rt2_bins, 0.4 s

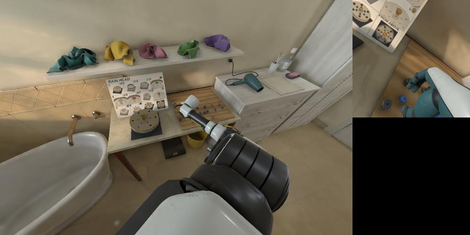R 434 -569 900, 0 0 -100, 80 -60 0, 35, tips 15 22 124, 23 72 125, 6 72 125, -10 40 66, -21 39 60. Base. Head -47 48. Camera 44 -64 1558, 46 -49 -74, -73 -68 0

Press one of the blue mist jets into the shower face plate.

0 128 126 118 128 128 128 182 128 131 128 128 124 128 128 125 128 128 128 128 128 128 128 128 128 128 128 128
